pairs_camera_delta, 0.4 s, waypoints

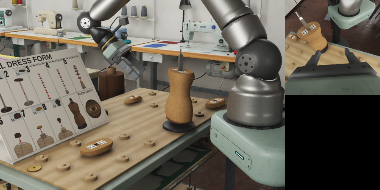R -13 -73 1227, 70 71 5, -21 28 -94, 82. Base. Camera 492, -1 -96 -27

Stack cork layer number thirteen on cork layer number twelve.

position x=-55 y=+61 z=-41 rotation rx=-0.2 ry=-23.6 rz=-6.2 | base forward=+0 left=+0 turn_left=+0.0
